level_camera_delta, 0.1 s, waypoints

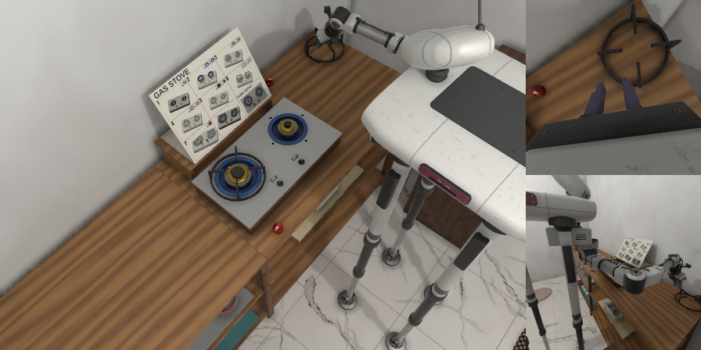R 180 1338 1486, -21 89 40, 88 -1 48, 30. Base. Camera 2263, -5 85 53, 100 6 0

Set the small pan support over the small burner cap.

R518508519500505500500 B499500500
